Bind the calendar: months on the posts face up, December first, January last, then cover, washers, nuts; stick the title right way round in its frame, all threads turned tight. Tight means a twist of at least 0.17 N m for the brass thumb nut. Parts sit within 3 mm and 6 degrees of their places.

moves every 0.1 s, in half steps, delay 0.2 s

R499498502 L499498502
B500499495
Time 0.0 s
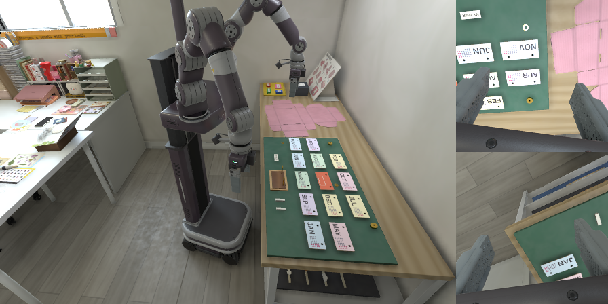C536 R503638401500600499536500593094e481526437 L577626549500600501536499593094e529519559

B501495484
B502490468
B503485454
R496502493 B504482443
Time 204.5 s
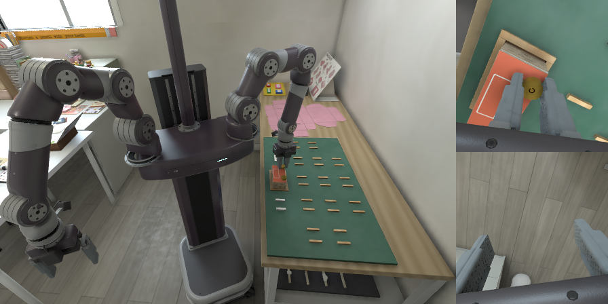C536 R389649336500600500595500533094e403539378 L555689474500600500598500520023e561562478

L498498500500536500500
L498498500500546500500
L498498500500546502500
L498498500500536502500
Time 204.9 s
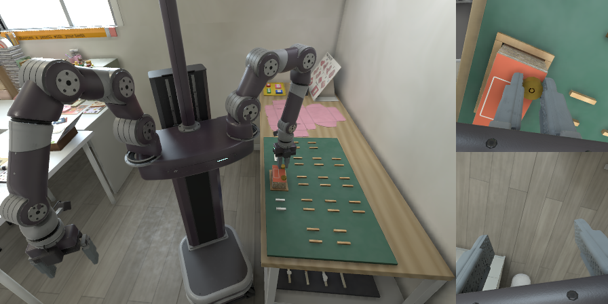C536 R389649336500600500595500533094e403539378 L555689474501600500600499503023e561562479

L498498498500524500500
L498498500500492500500
hold
hold
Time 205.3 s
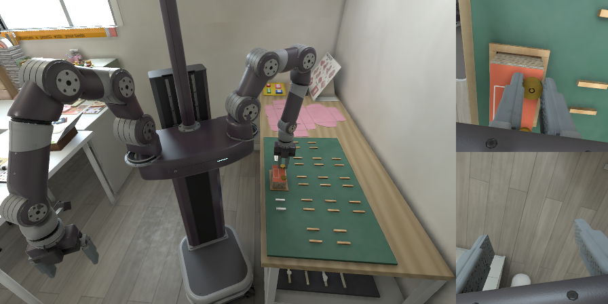C536 R389649336500600500595500533094e403539378 L555689474500600500598500483023e561562478

hold
hold
L500498500500500500515
hold
hold
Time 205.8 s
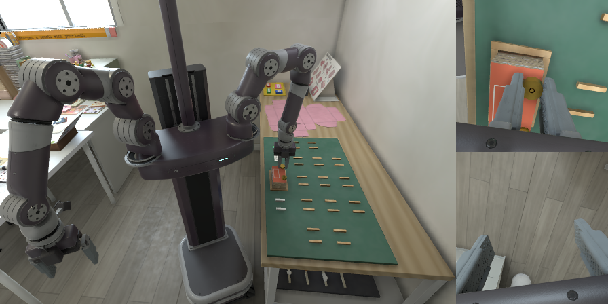C536 R389649336500600500595500533094e403539378 L555689474500600500599500488023e561562478

L500500500
L500496500
L500484500
L499474504500500500494
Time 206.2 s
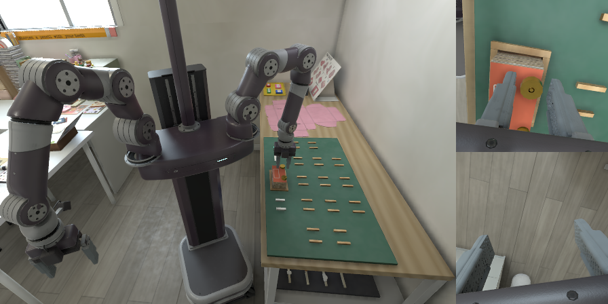C536 R389649336500600500595500533094e403539378 L555689474500600500599500488038e561562478

L497474513
L495480534500498500500
L496492566500494500500
L496506593500494500500
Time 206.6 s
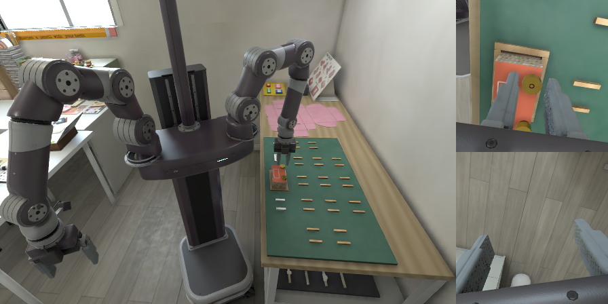C536 R389649335500600500595500533094e403539378 L554684478500600500599500489032e558556480

L494524602500494500500
L493536598500494500500
L494538583502494500500
L498532564502494500500
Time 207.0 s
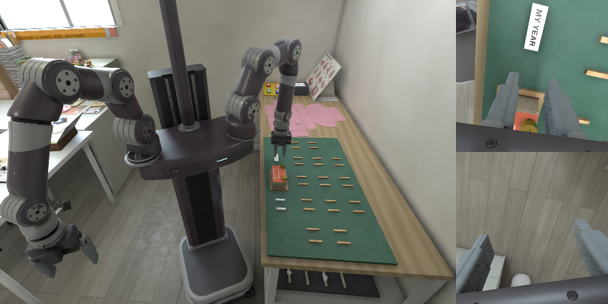C536 R389649336500600500595500533094e403539378 L554688499500600499600500494032e551561497

L499520543
L499510523
L500504510
hold
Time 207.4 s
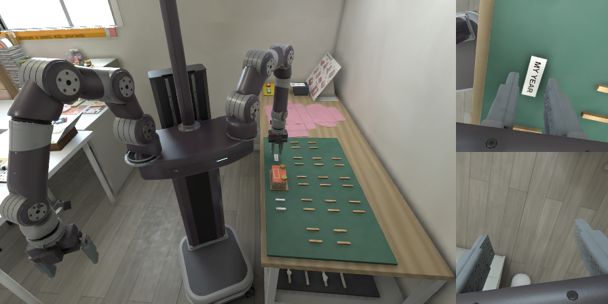C536 R389649336500600500595500533094e403539378 L553693509500600500600500496032e548566504

hold
L503506495500504500500
Re500500498 L504516491500506500500e502516491
Re499500496 L504524489500508500500e499526486
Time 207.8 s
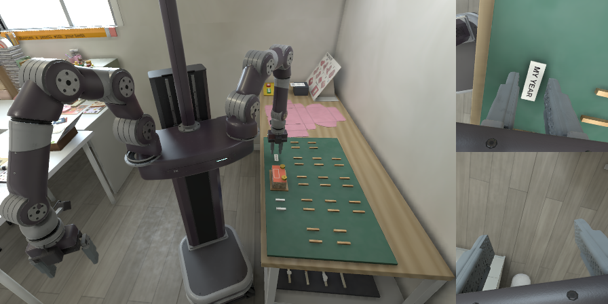C536 R389649336500600500595500533094e403539378 L553694509500600500600500495032e548567504

L502526491500508500500
L501522494500506500500
L501514496
L500506500
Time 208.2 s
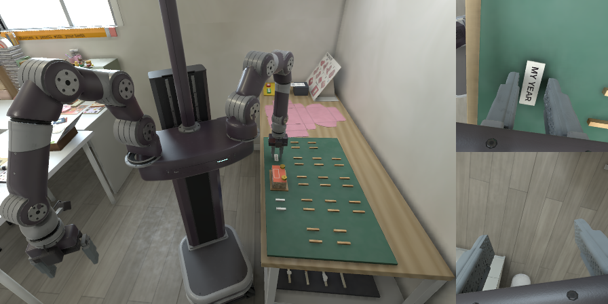C536 R389649336500600500595500533094e403539378 L554700507500600500599500490032e549573502

hold
hold
L500498498502500500488
hold
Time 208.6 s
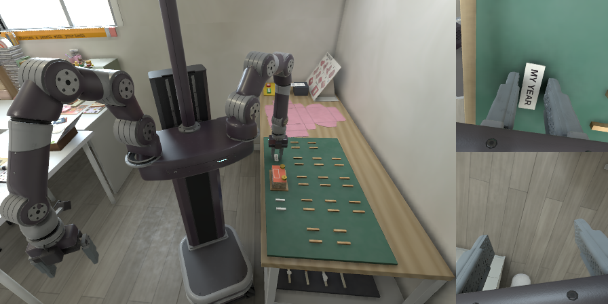C536 R389649336500600500595500533094e403539378 L554701507500600500599500490032e549574502

hold
L502498500500500500497
hold
hold
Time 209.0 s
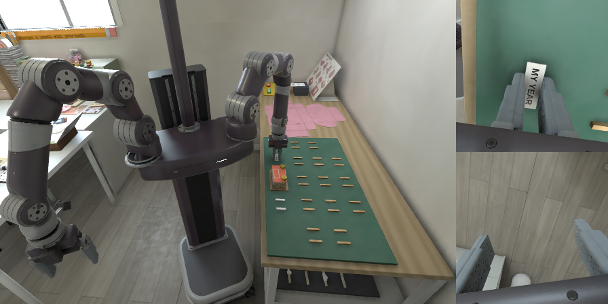C536 R389649336500600500595500533094e403539378 L554700507500600500599500489019e549574502

L498496500
L498484498
L500484498
L500492498
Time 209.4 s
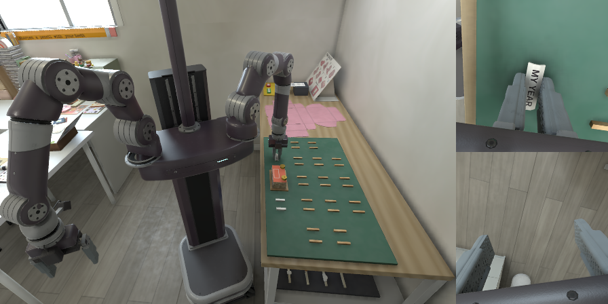C536 R389649336500600499595500533094e403539378 L554699507500600500599500489018e548572501

hold
hold
L500484498
Re500500502 L498466490e501466496
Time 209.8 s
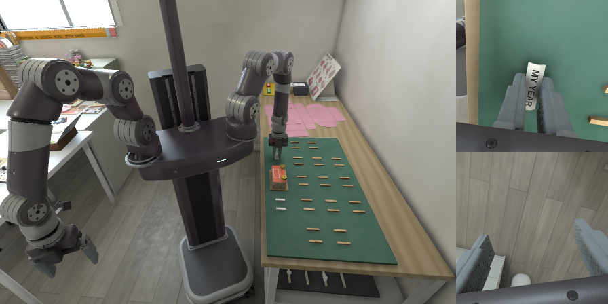C536 R389649336500600500595500533094e403539378 L554698507500600500599500489018e548571501

L492452465e499452476
Re500500502 L488446437e495446452
L485454415e499454439
Re500500502 L482466402e510466436
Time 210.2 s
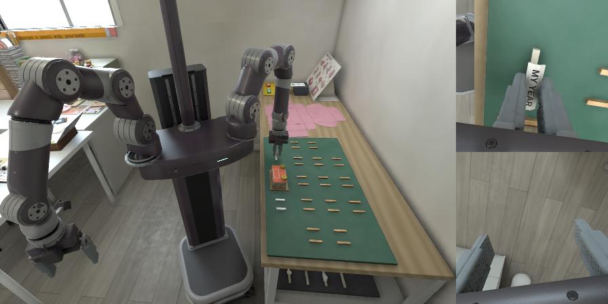C536 R389649336500600499595501533094e403539378 L553689500501600500599499489018e548561495

L481482396
L481494398
L481500408
Re500500502 L485502423e532508444
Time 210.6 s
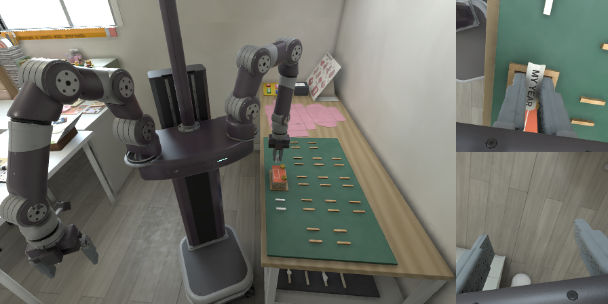C536 R389649336500600500595500533094e403539378 L548684478500600501599500489018e552557480

L488502445
L493502467
L496500484
hold
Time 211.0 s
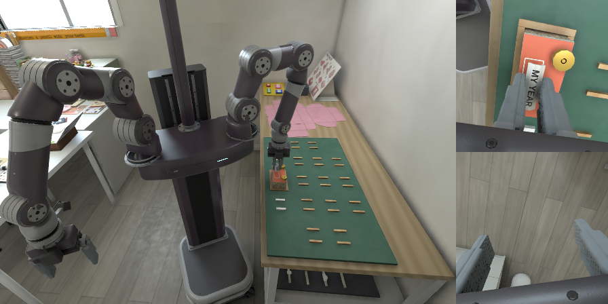C536 R389649335500600500595500533094e403539379 L546684466500600500599500489018e557558470

hold
hold
L500508500
L500516500
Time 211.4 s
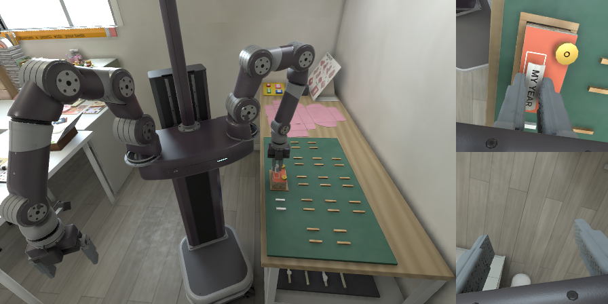C536 R389649336500600500595500533094e403539379 L546684465500600500599500489018e557558470

L500520500
L500522500
L500518500
L500512500500498500508
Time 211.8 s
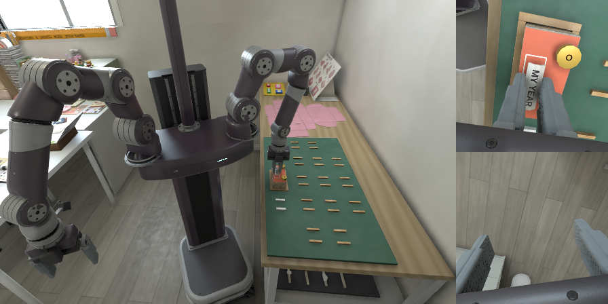C536 R389649336500600500595500533094e403539379 L546688465500600500599500489018e559563471

hold
hold
hold
hold
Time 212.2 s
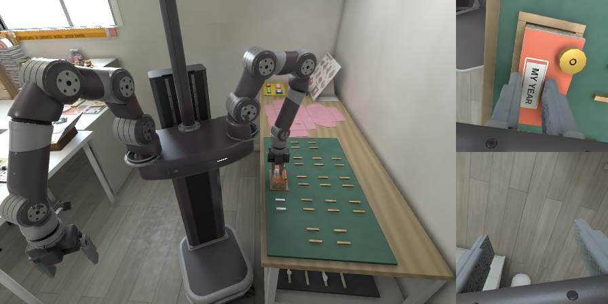C536 R389649336500600500595500533094e403539379 L546690465500600500600500490026e560564471

hold
L500492500
L500486500500500500474
hold
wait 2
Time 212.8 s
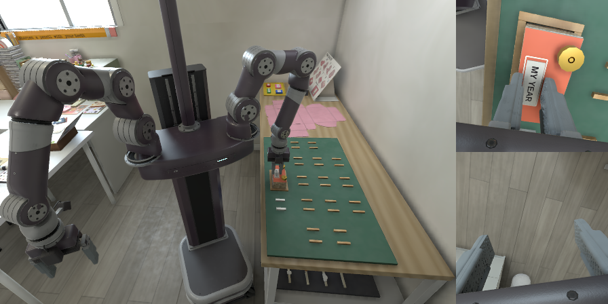C536 R389649336500600500595500533094e403539379 L546688465500600500600500490000e559563470

hold
L500502502
L500506502
L500510500
L500508500
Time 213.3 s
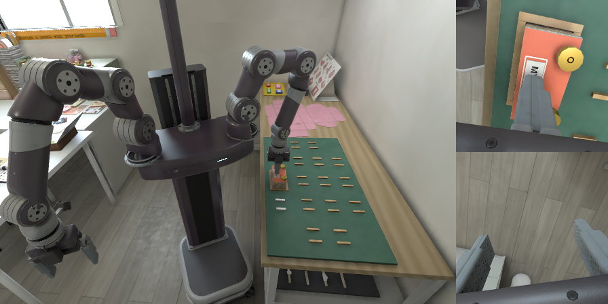C536 R389649336500600500595500533094e403539379 L546689465500600500600500490000e559563471

L500506500
L500508500
hold
hold
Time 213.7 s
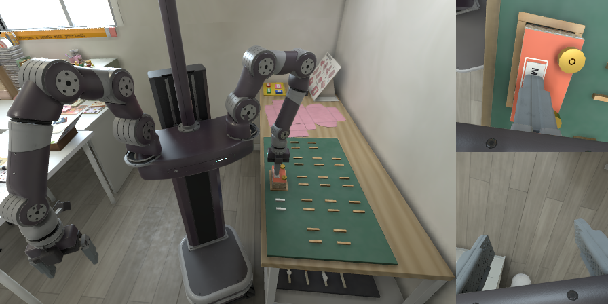C536 R388649336500600500595500533094e403539378 L546690465500600500600500490000e560564471

L500492500
L500474502500500500540
L500446510500500500540
L499426523500500500540
L502426545500500500538
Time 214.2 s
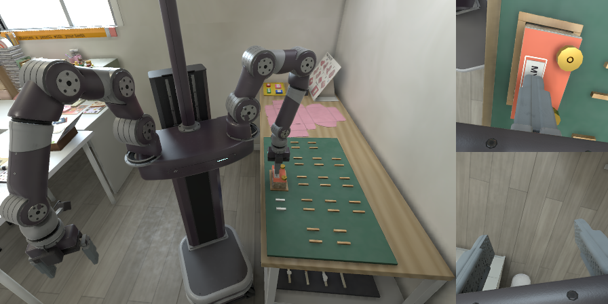C536 R389649336500600500595501533094e403539379 L546686465500600500600500490019e557557471

L504434563
L504446565
L505454558
L503468540
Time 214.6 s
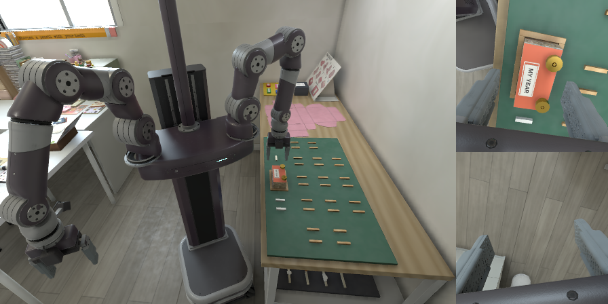C536 R388649336500600500595500533094e403539379 L547671476501600500600499490072e544542476

L501480524
L501490512
hold
hold
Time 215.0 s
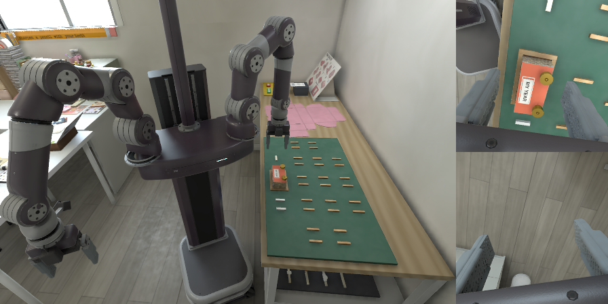C536 R389649336500600500595500533094e403539379 L547665484500600500600500490072e540538478

hold
hold
hold
hold
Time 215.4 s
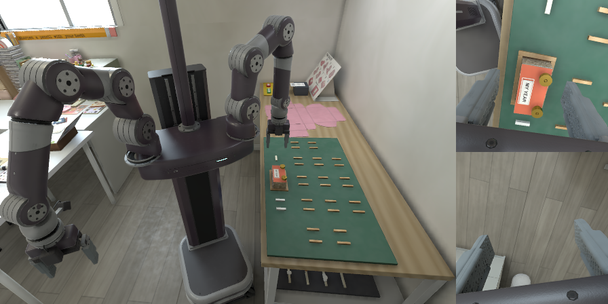C536 R389649336500600500595500533094e403539379 L548665484500600500600500490072e540538478

hold
hold
hold
hold
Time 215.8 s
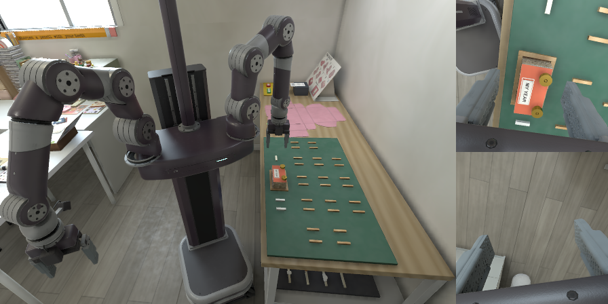C536 R389649336500600500595500533094e403539379 L548665484500600500600500490072e540538478

hold
hold
hold
hold
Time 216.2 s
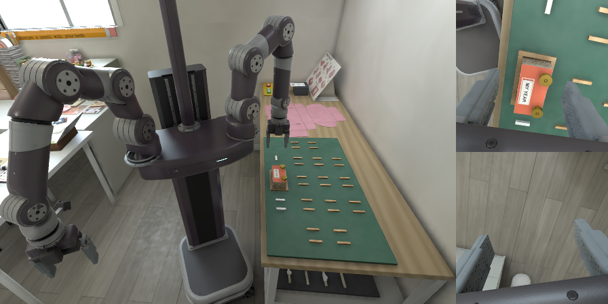C536 R389649336500600500595500533094e403539379 L548665484500600500600500490072e540538478

done
